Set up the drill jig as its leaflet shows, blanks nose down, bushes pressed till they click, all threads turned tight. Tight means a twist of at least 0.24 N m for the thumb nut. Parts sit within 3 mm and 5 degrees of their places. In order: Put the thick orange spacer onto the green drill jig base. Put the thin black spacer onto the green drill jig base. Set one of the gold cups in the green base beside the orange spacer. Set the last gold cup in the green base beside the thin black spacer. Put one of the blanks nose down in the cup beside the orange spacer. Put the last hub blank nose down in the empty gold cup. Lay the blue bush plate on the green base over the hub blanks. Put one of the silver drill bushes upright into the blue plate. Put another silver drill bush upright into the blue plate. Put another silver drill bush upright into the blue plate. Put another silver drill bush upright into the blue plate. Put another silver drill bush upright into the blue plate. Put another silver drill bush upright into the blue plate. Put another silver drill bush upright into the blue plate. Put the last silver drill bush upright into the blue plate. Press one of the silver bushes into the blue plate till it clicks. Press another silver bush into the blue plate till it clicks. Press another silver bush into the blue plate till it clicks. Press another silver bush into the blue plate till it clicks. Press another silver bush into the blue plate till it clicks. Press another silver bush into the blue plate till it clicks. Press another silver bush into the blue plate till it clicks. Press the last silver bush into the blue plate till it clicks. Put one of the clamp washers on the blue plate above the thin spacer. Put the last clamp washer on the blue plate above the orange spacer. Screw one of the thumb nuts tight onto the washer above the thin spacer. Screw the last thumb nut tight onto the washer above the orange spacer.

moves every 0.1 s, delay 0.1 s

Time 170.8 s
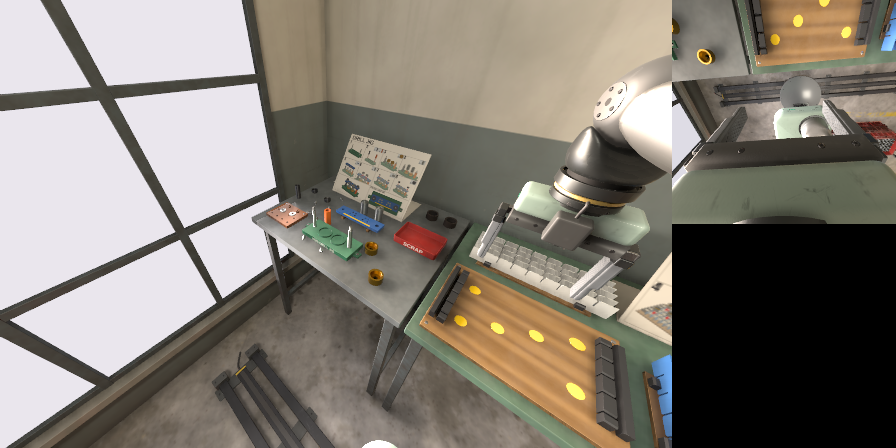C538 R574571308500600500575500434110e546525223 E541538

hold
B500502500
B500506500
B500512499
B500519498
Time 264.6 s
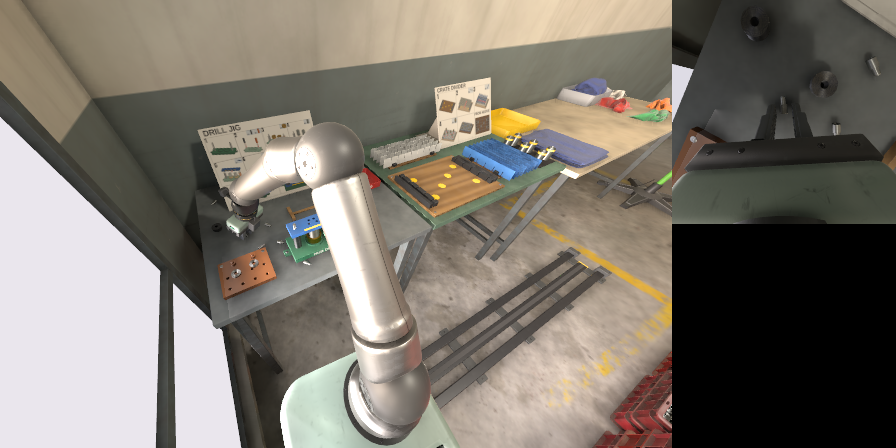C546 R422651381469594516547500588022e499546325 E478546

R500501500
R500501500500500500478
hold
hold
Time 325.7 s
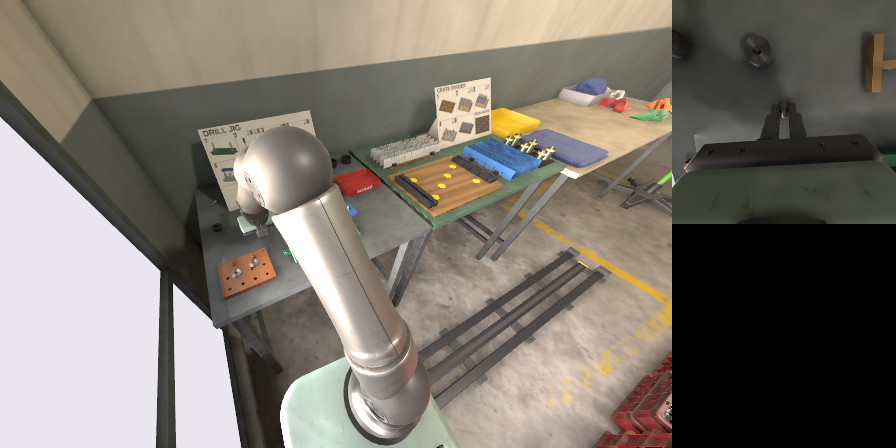C546 R437652382484594531588500547020e488539307 E478546

hold
hold
hold
R500490500500499499500
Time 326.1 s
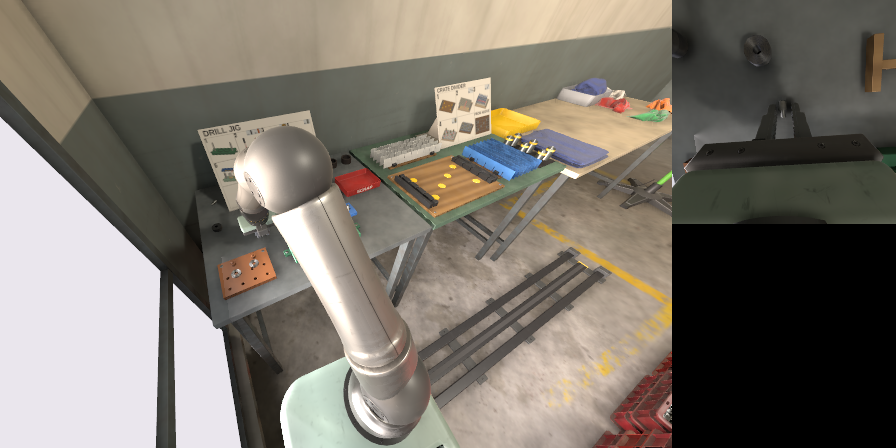C546 R437652382484594531588500547020e488539307 E478546

R500481500499496498500
R500484500498485494500
R500494501497475490500
R500499501496469488500
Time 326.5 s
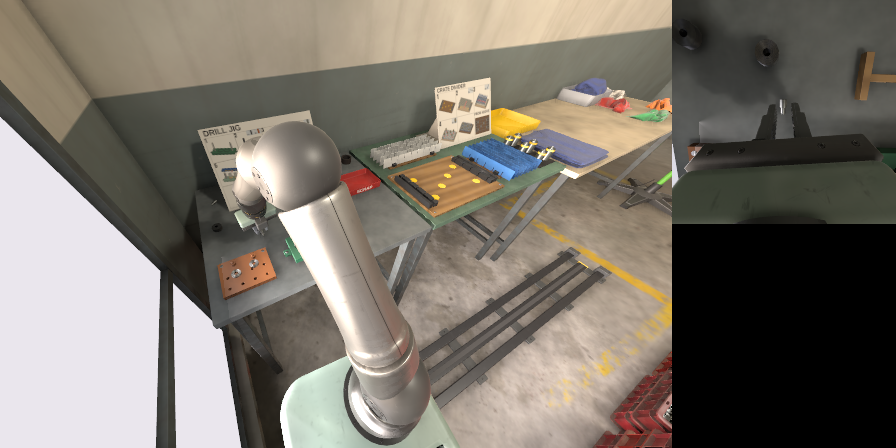C546 R437646382486596525576494565020e491538309 E478546

R499499501496466488500
R500499501495465489500
R500499500494464490500
R500500500493464491500
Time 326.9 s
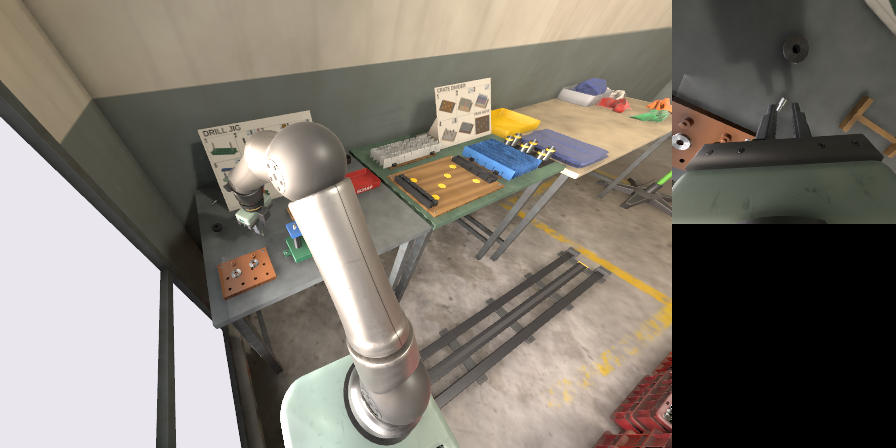C546 R436645382493599512530491595020e492542316 E478546

R499500500493464492500
R500499501492464494500
R500499501491464495500
R500499501491464496500
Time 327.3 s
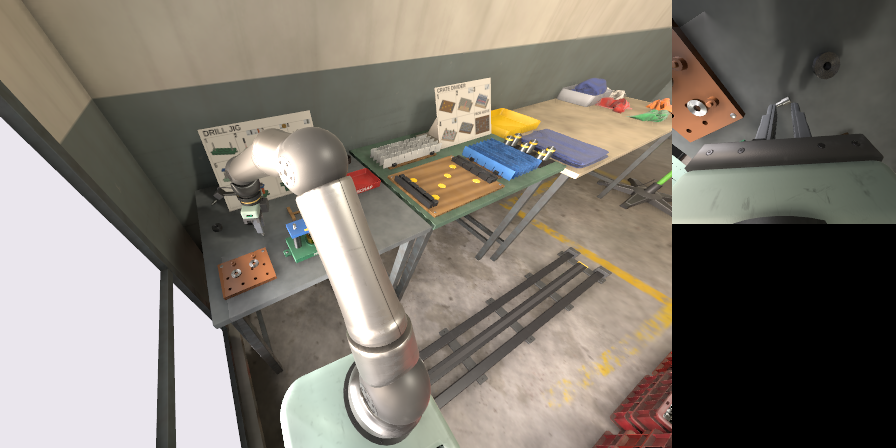C546 R436645383501600498475502597020e493548325 E478546

R499500500491464497500
R500500500490464499500
R499500500489464500500
R500499501488465501500
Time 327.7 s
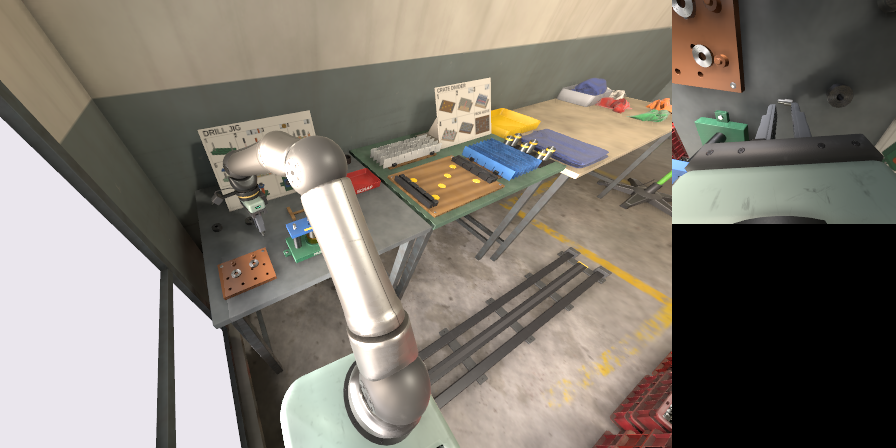C546 R436644383508599485428516568020e493555333 E478546

R499499501487465502500
R500500501487465503500
R499500500487466505500
R500499500486466506500
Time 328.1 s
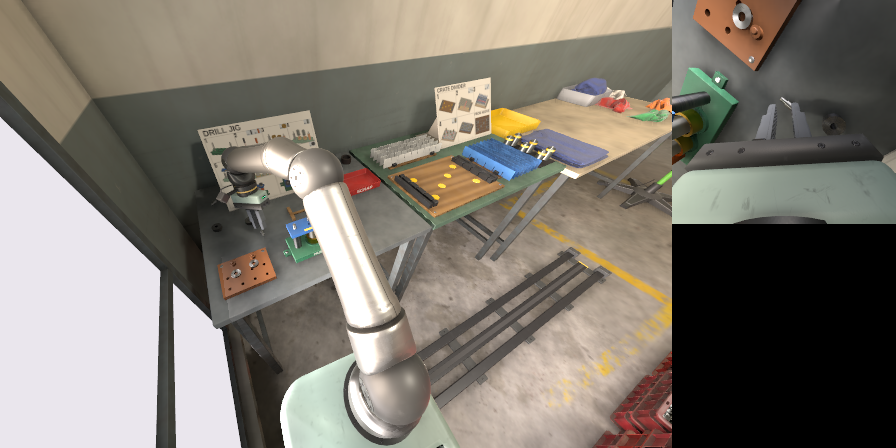C546 R436644383515595472404520518020e492565341 E478546

R500500501485466507500
R499500501485468508500
R499500501485470508500
R500501501488477506500
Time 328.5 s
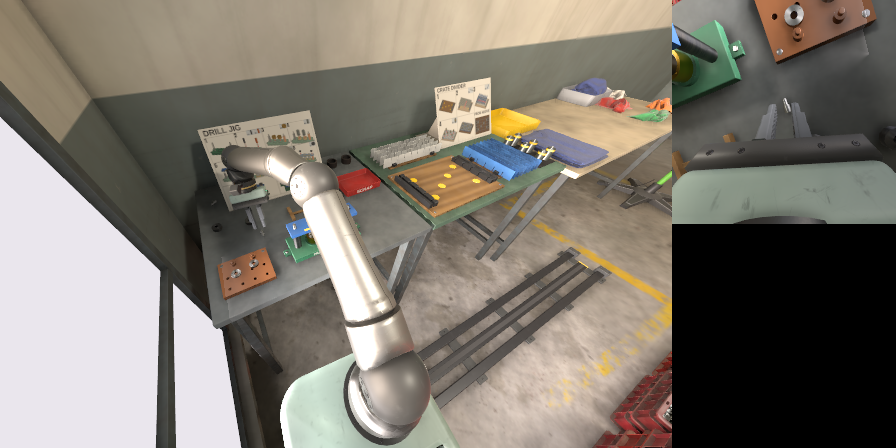C546 R436644383521589460406507466020e489576347 E478546

R499502500492485505500
R500501500496493503500
R500501500499498501500
hold
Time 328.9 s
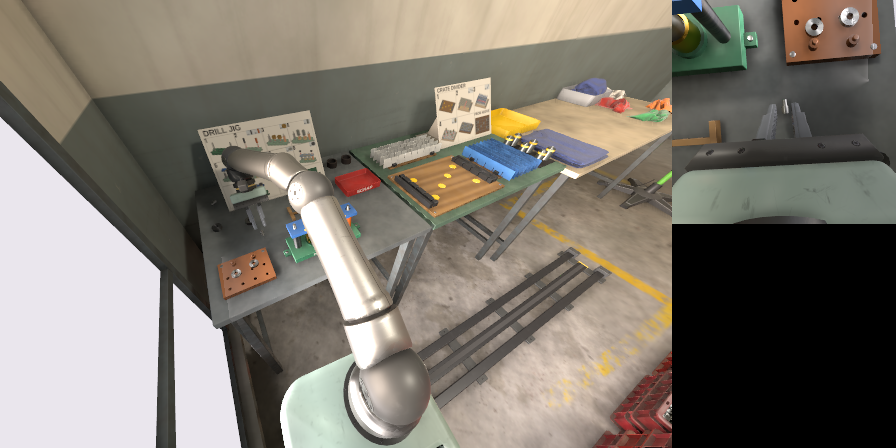C546 R436644383523587456412500453020e488580348 E478546

hold
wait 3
R500507500500501500500
R500514499500502499500
R500516499500502499500
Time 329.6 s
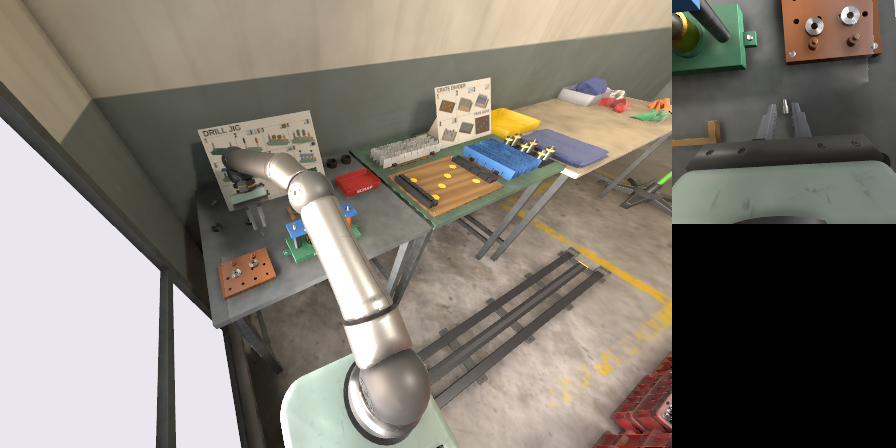C546 R436646383523587456411500454020e488581349 E478546

R499513499500502500500
R500508500
R500504500
hold
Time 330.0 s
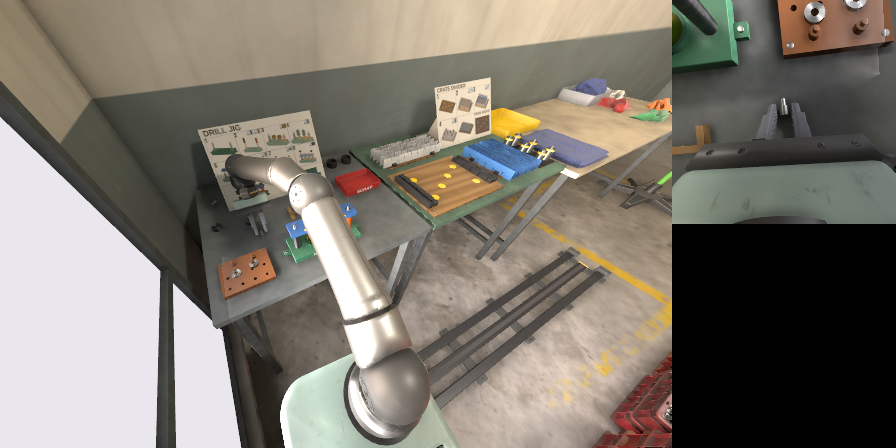C546 R436651383522587455410500456020e488582349 E478546

R500501500
R500501500500500500480
hold
hold
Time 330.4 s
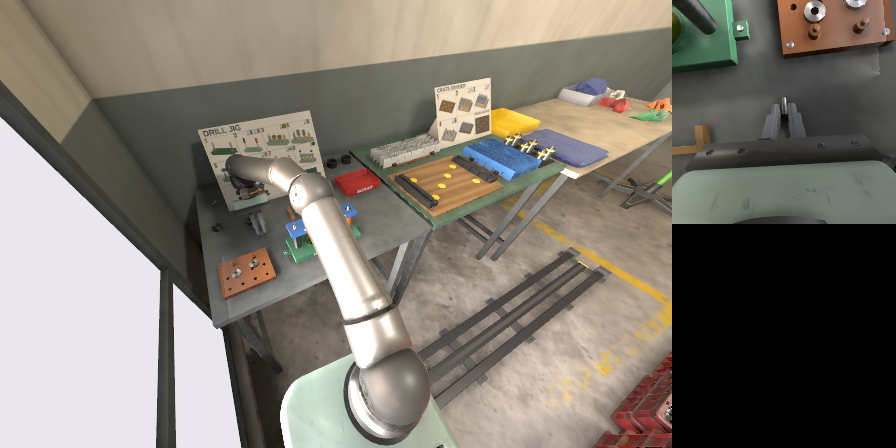C546 R435651383522587455410500456010e488582349 E478546

hold
hold
hold
R505488499
R513475499503501498500
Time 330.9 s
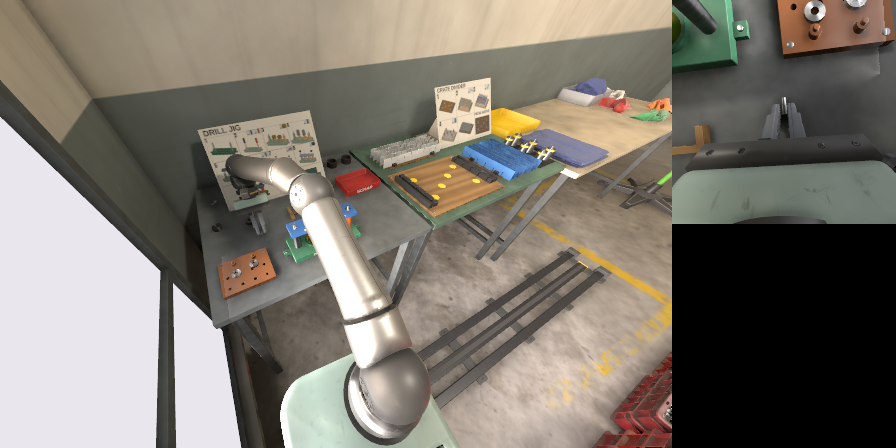C546 R436649383522587455410500456010e489581349 E478546

R525467498510505495500
R535468497518508492500
R539469497526511491500
R537471497531513490500
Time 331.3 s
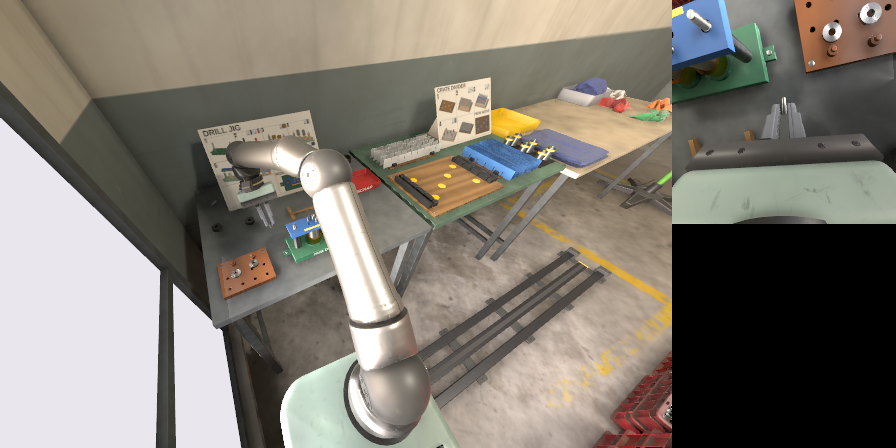C546 R450636382527593476407520470010e499557338 E478546

R535473497533515491500
R535473498533515493500
R535472498534514494500
R534472497534514496500
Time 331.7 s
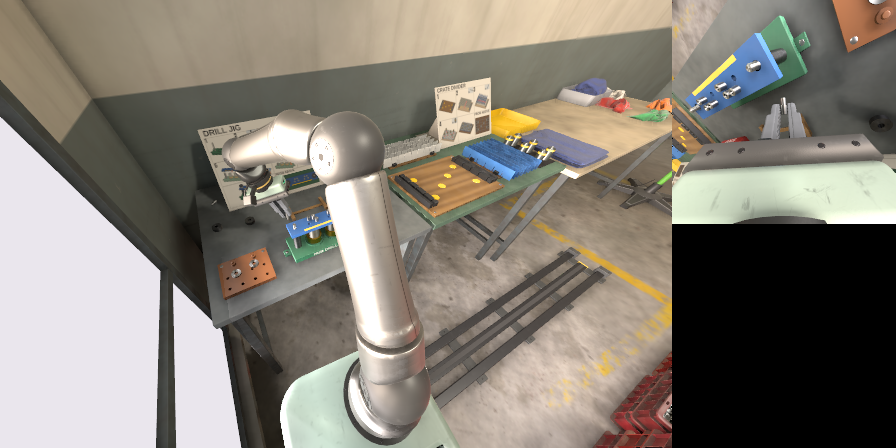C546 R466624381537591517407536506010e506536314 E478546

R534472497535513498500
R536473497535512500500
R537476497535512502500
R538481497535511503500
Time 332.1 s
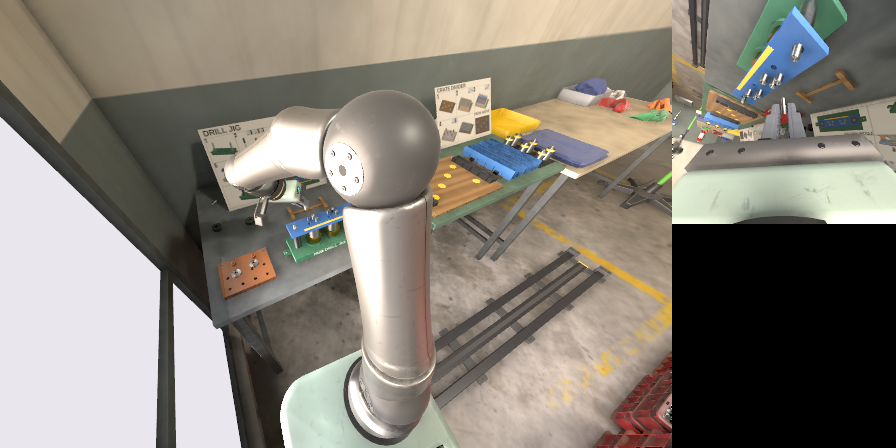C546 R484611380544568558412519544010e513526292 E478546

R537497497531508504500
R533514497524505504500
R520524498514503502500
R508524499506501501500
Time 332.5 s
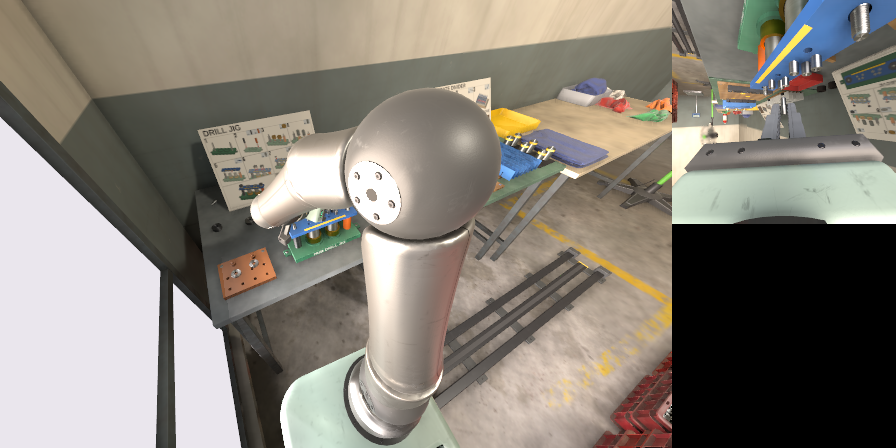C546 R495616378546551573415501553010e515525288 E478546

R501514500
R500504500
R500500500
hold
hold
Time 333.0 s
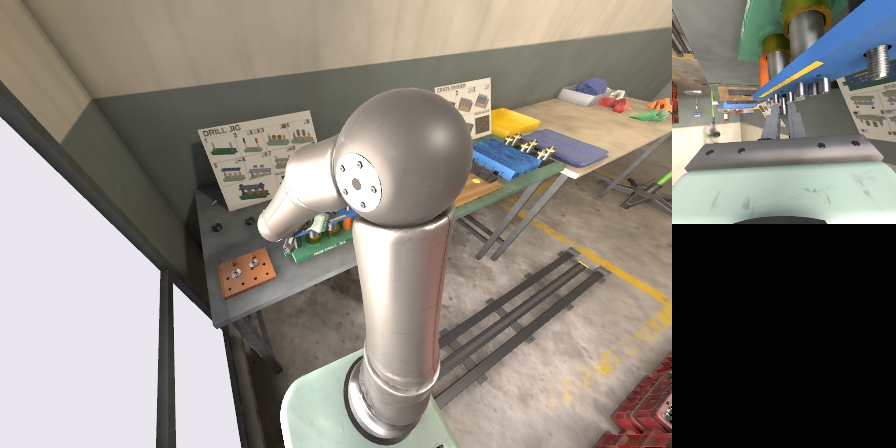C546 R496620378546550573415500553010e513526290 E478546

R500500500
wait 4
R500503501
R499506501
R499506501
R500505500
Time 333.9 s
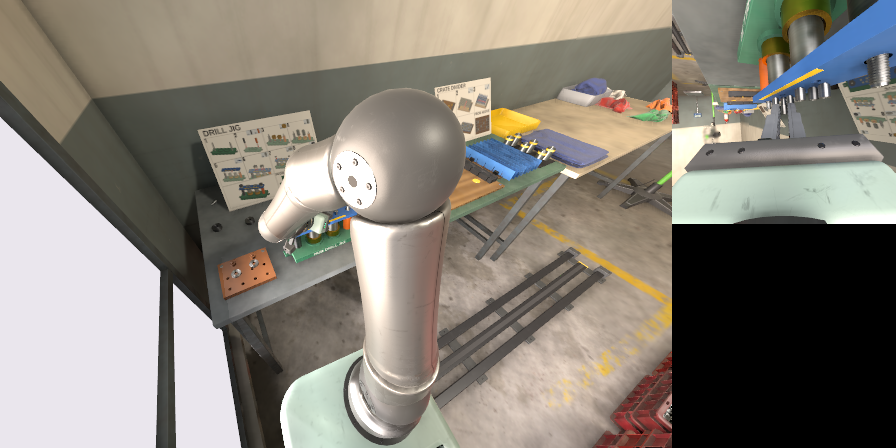C546 R495621379546550573415500553010e513526292 E478546

R500504500
R500502500
R500501500500500500500
hold
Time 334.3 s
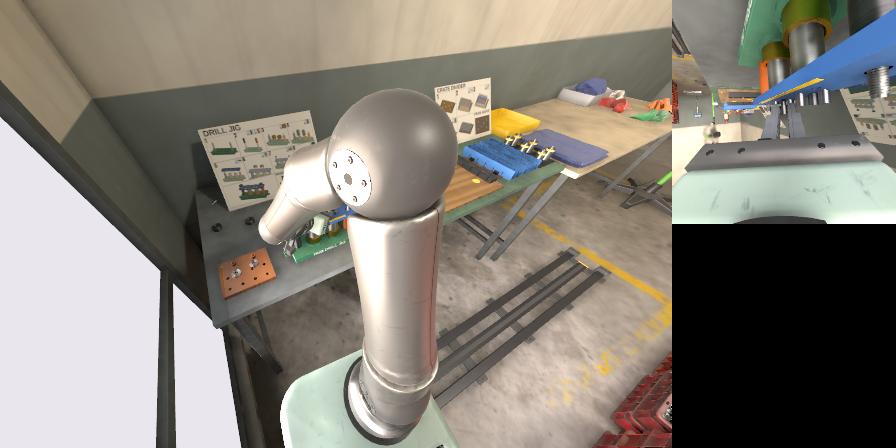C546 R495623379546550573415500553010e512527292 E478546

hold
R500503500
R500505500
hold
R500501500
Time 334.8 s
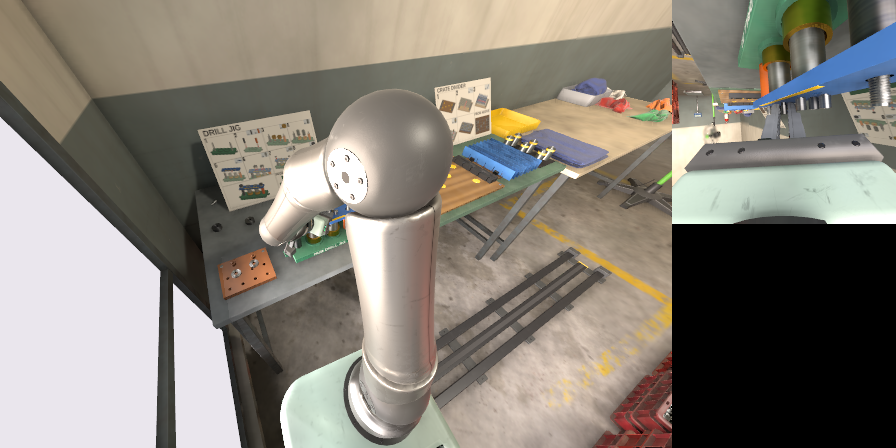C546 R495624379546550573415500553010e512527293 E478546

hold
hold
R500500500500500500510
R500500500500500500508
hold
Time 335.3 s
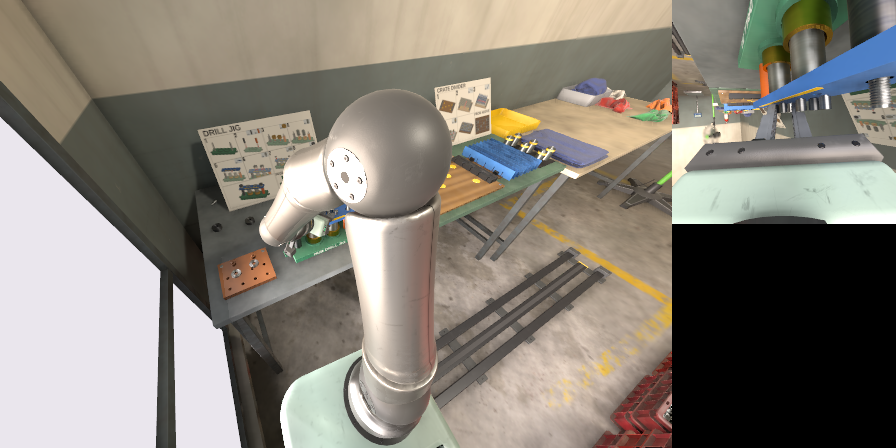C546 R495624379546550573415500553018e512527293 E478546

hold
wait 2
R499486501
R494475502
R477480505499498500500
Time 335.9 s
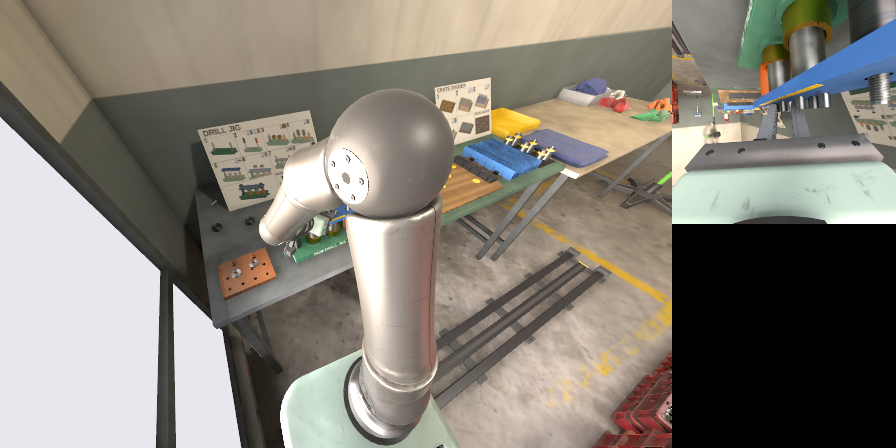C546 R495620379546550573415500553018e513526290 E478546

R458494511497495501500
R450504513495491501500
R450509513494488501500
R451511513494485502500
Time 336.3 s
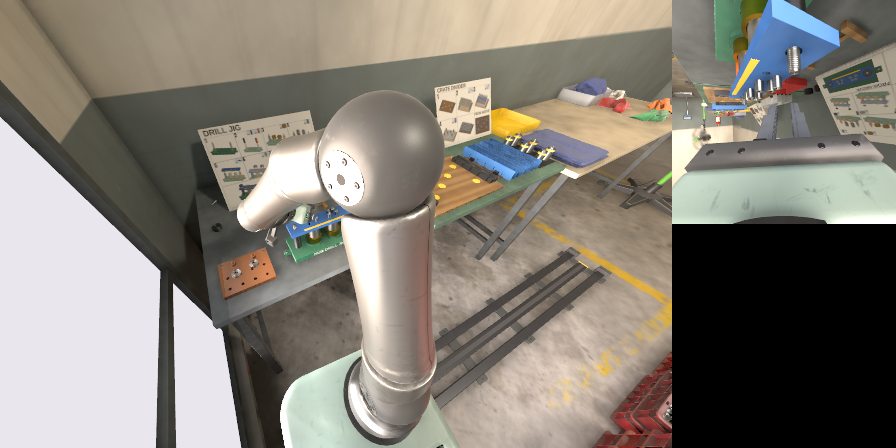C546 R477618383538555575410502544018e508528297 E478546

R453511512494483502518
R455510511495482502500
R454511511496482502500
R454511511497482502500
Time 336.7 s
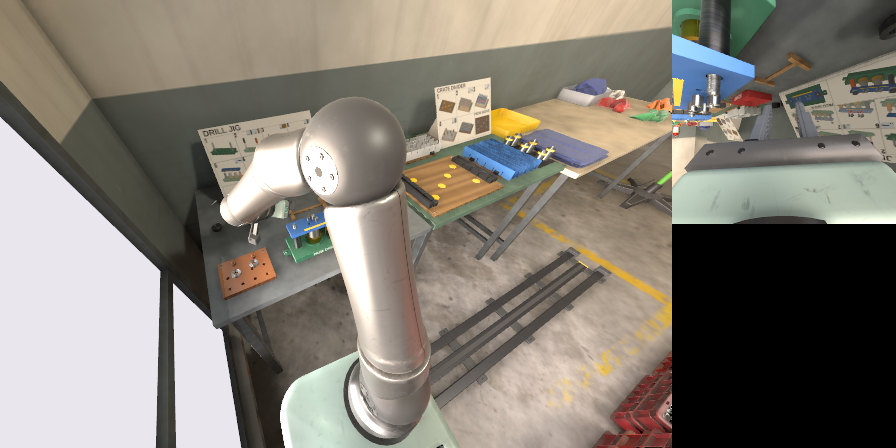C546 R457623389518562577402503521036e504532303 E478546

R454510512498482502500
R454510512499481502500
R454510512501481502500
R454510512502481502500
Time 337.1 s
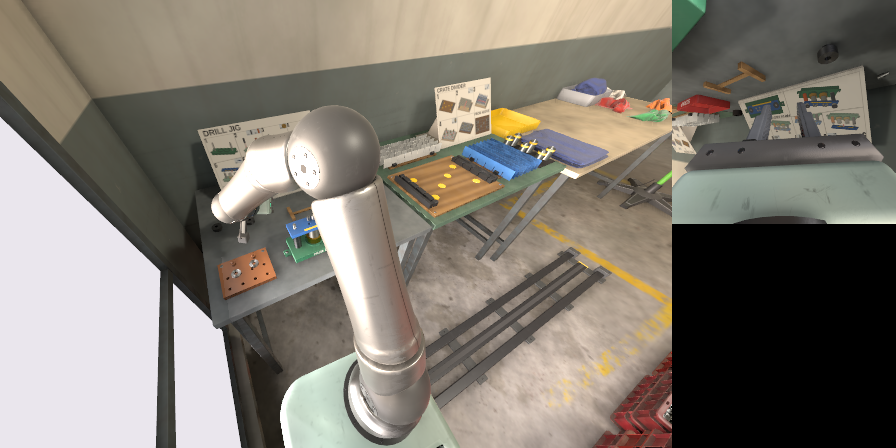C546 R436627394495564577400501493036e499536310 E478546

R455511511503482502500
R455510511504482502500
R454510511505482503500e489518522
R453511512505483503500
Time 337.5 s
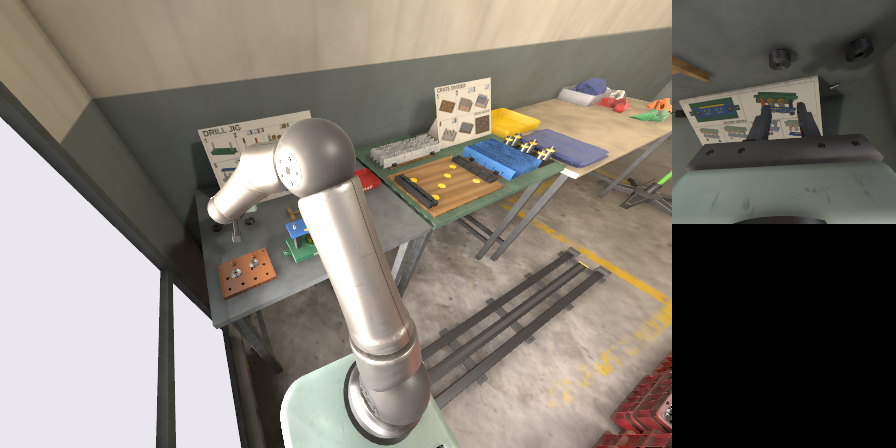C546 R416632399473560575406499467036e493543318 E478546

R451511513506484502500
R450511512506487502500
R452512513505491502500
R460512516503495501500
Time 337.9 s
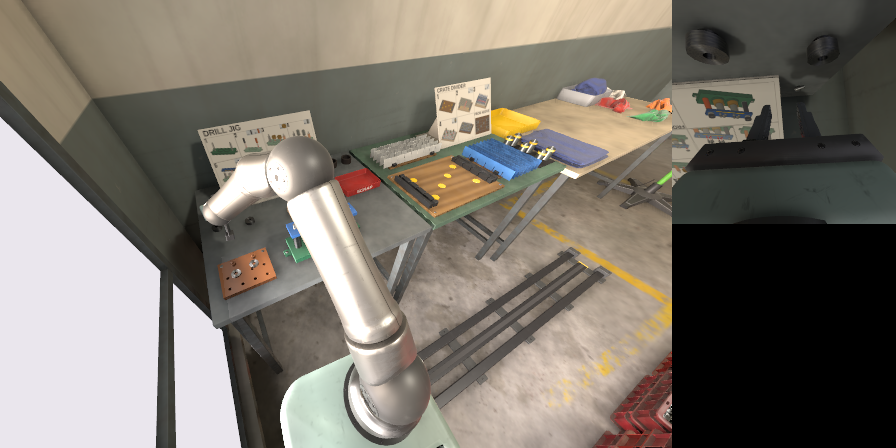C546 R395637404456553572415500448036e484555327 E478546

R470513518
R480514522
R486515524
R490514522
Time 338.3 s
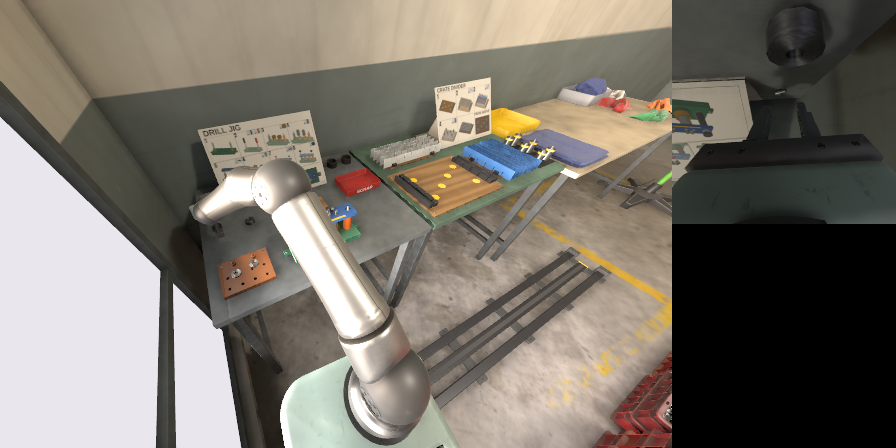C546 R382643413454552572416501446036e476567332 E478546

R492511518
R495506510
R499502503
hold
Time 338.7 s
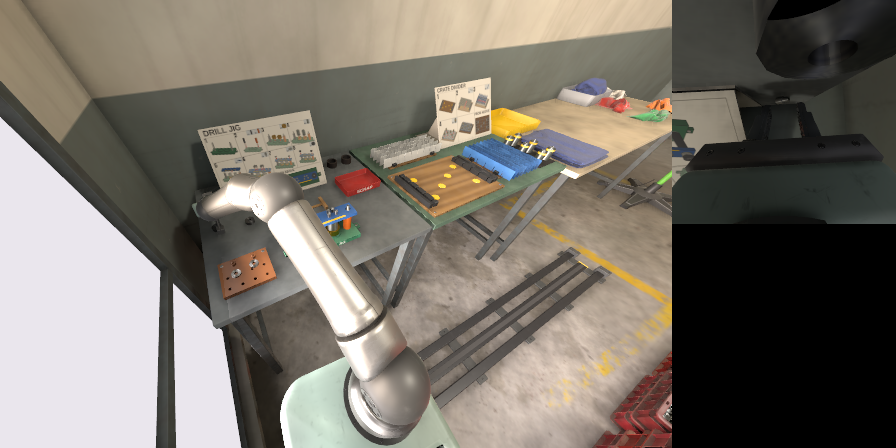C546 R379647419454552572416501446036e473572334 E478546

hold
R500500501
hold
R500500500
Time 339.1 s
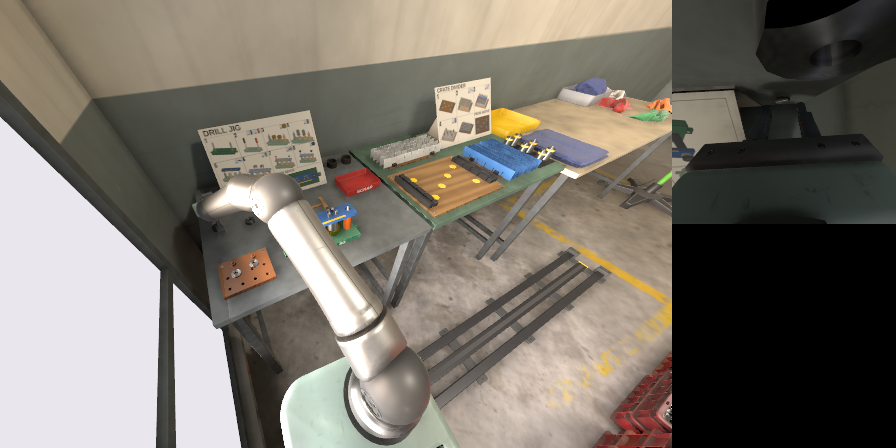C546 R379647419454552572416501446036e473572334 E478546

hold
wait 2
R497504506
R494507511
R493508512
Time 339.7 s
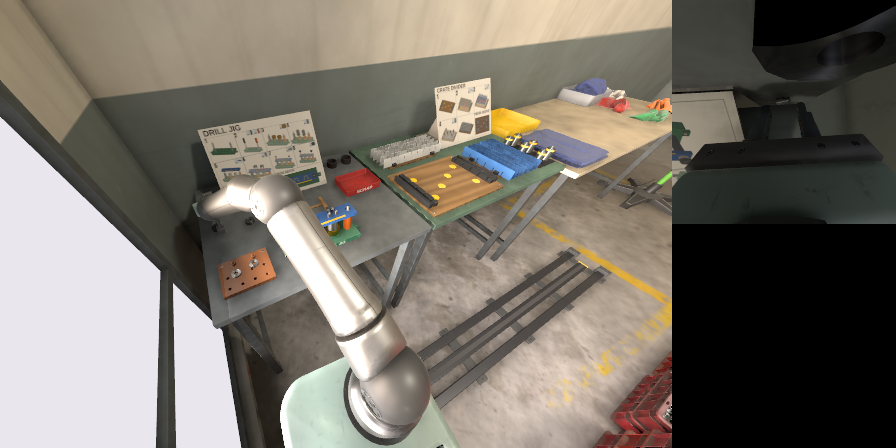C546 R378648422454552572416501446036e472575335 E478546

R494506510500499501500
R496505507
R498503505
hold
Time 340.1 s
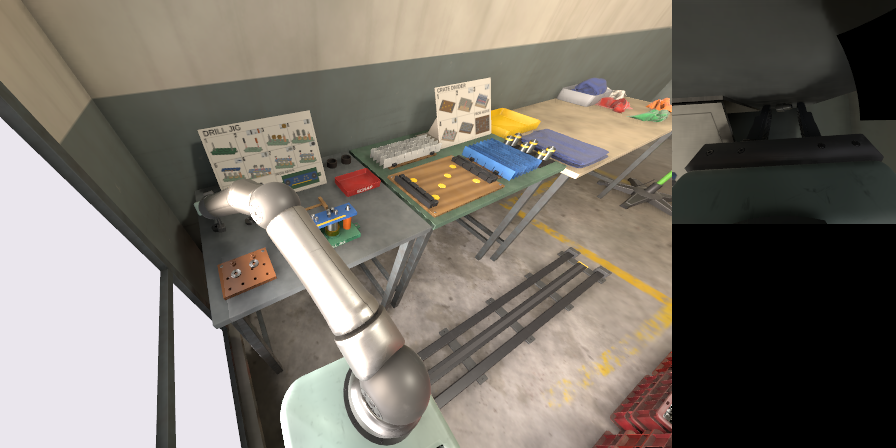C546 R376650425453551572416500445036e470579337 E478546

hold
hold
R500501500500500500496
hold
R500501500500501500496
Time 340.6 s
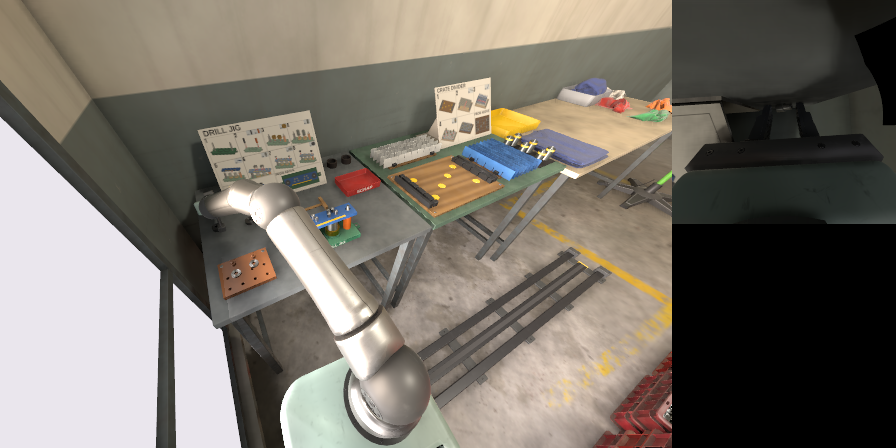C546 R376650425453551572416500445032e470579337 E478546

hold
R500501500500500500496
hold
R500501500500500500496
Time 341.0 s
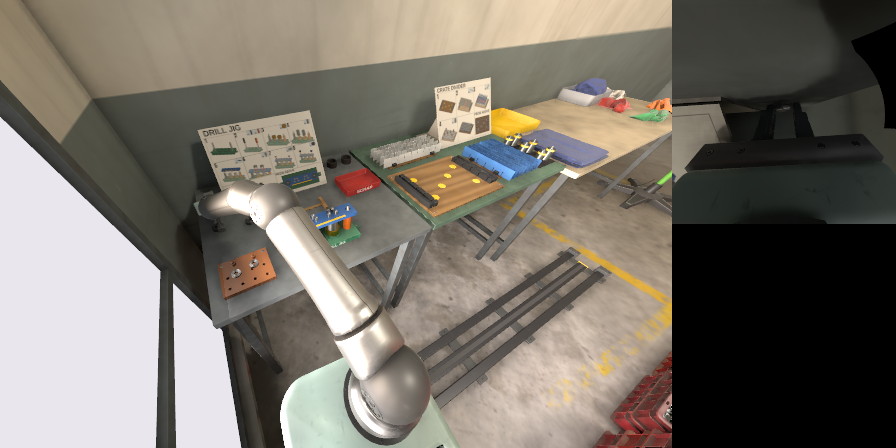C546 R376650425453551572416500445025e470579337 E478546

hold
R500501500500500499496
hold
R500502501499500500496
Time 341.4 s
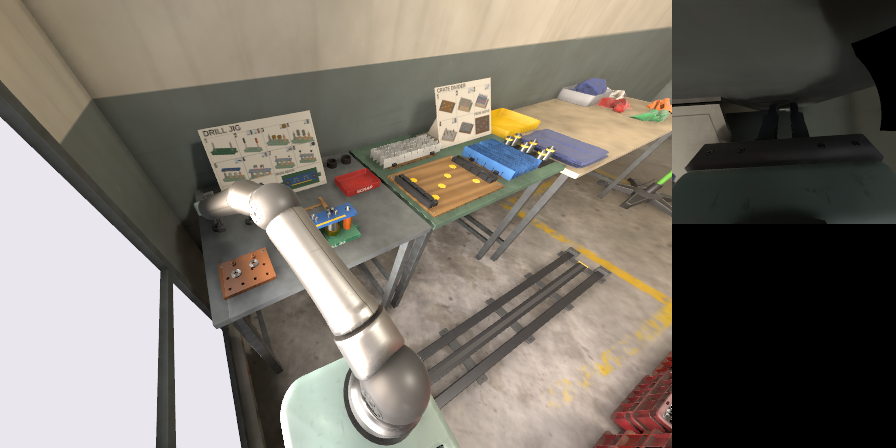C546 R376650425453551572416500445016e470579337 E478546

hold
R500501501500500500497
hold
R500501501500500500497
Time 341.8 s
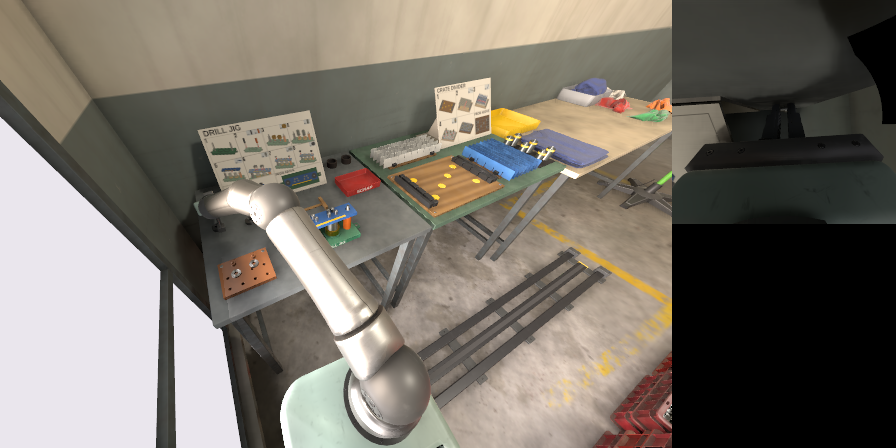C546 R376650425453551572416500445009e470579337 E478546

hold
R500501501500500500497
hold
hold
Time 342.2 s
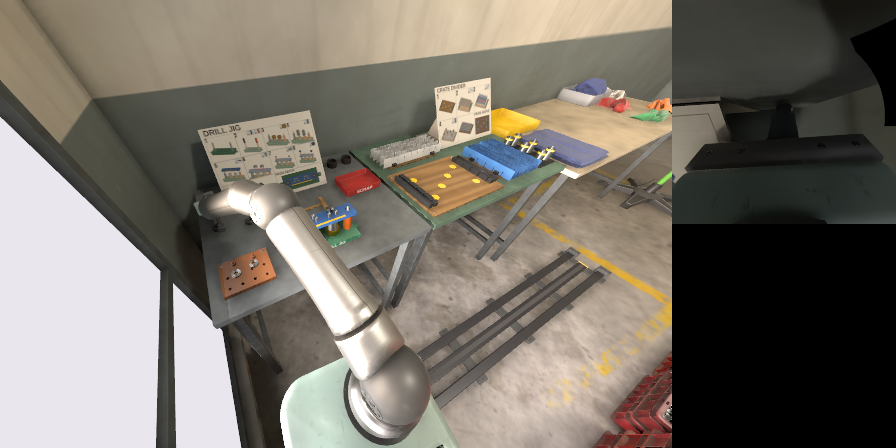C546 R376650425453551572416500445000e470579337 E478546

R499497499500503500540
R498493498501507500500
R497492500502511500500
R496496504502515501500
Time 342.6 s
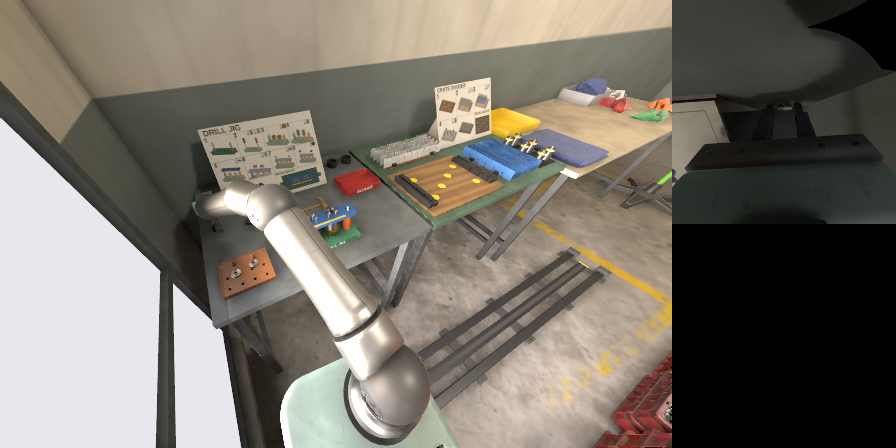C546 R376648425458550576413500451040e467580335 E478546

R494499505502517501500
R493499505502516501500
R494499504502514500500
R496499503502512500500
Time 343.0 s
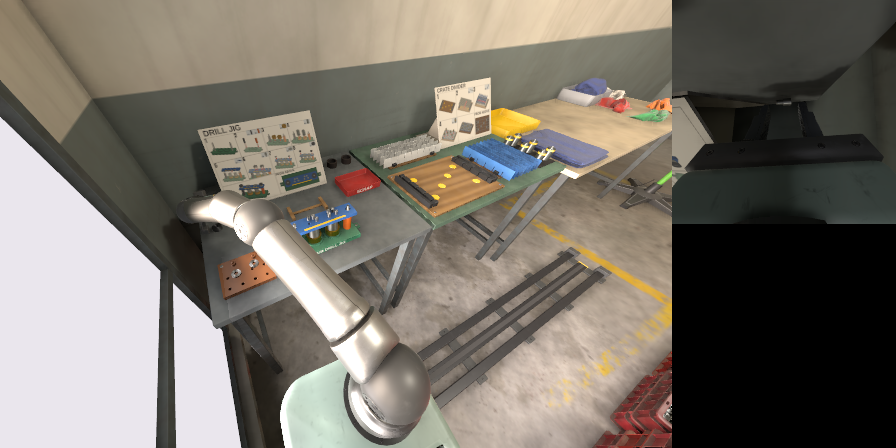C546 R373648427477548585404500474040e458591332 E478546

R497499501501507501500
R499500501
hold
hold
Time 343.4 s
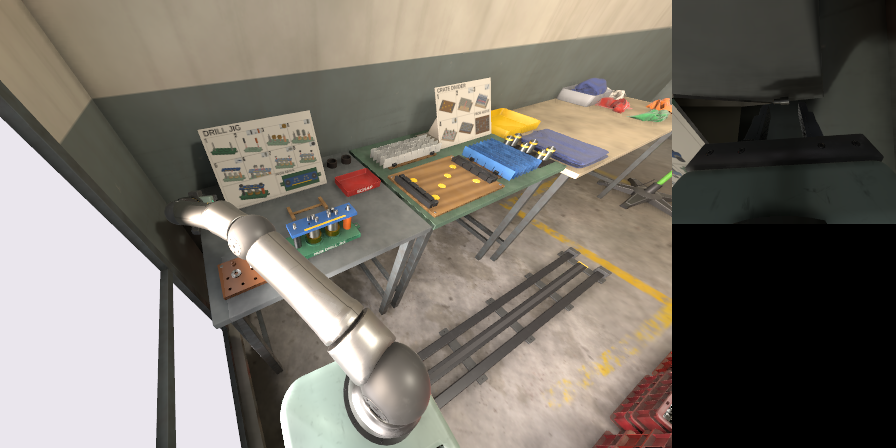C546 R372647427484547587402500482040e456596330 E478546

R500500500
hold
hold
R500502505
R500505509
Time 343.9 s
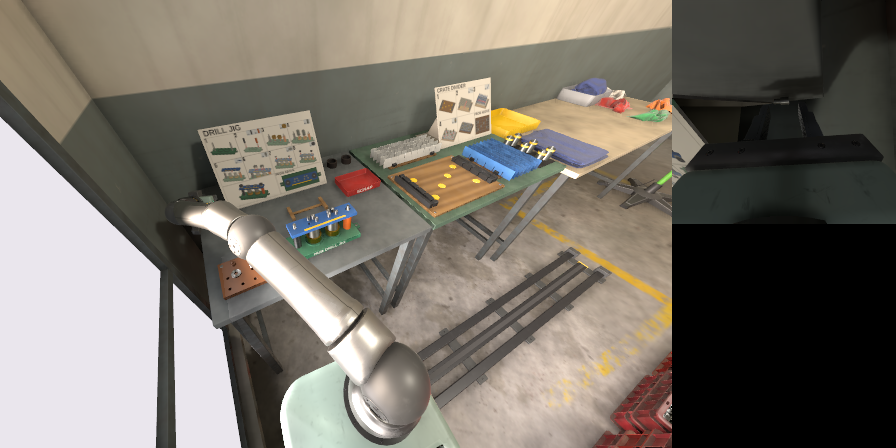C546 R372648428484547587402500482040e456597331 E478546

R500506510500499499500
R500504509
R500503507
R499503504
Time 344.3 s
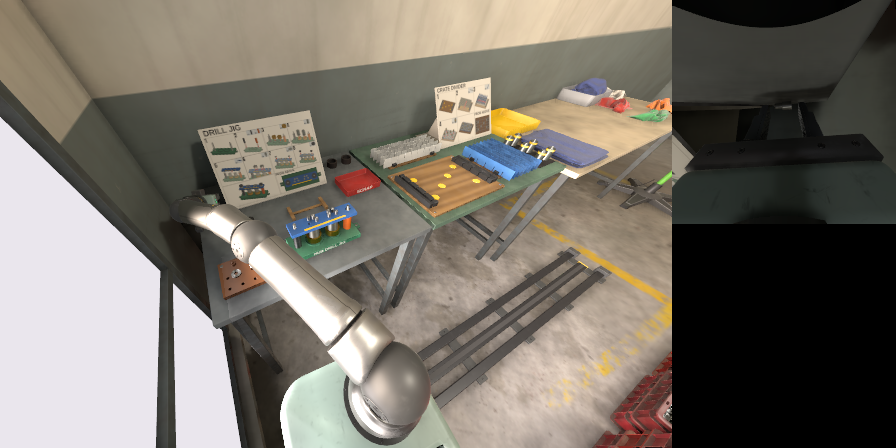C546 R372650432484547587402500481040e455603332 E478546

hold
hold
R500501500500500500497
hold
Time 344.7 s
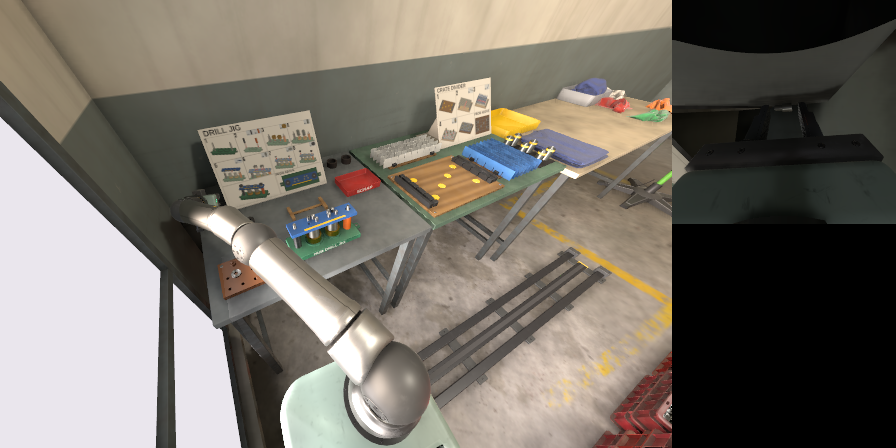C546 R372650432484547587402500481037e455604332 E478546

R500500500500500500497
hold
R500500500500500500497
hold
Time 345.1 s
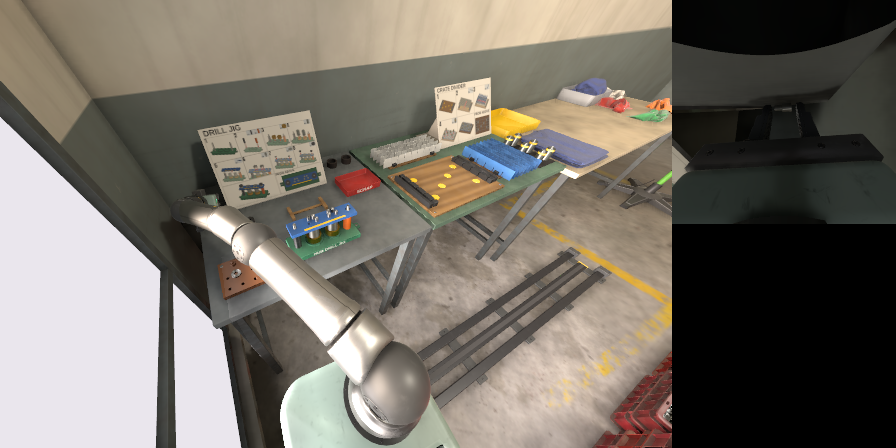C546 R372650432483547587402500481031e455604332 E478546

R500500500500500500497
hold
R500500500500500500497
hold
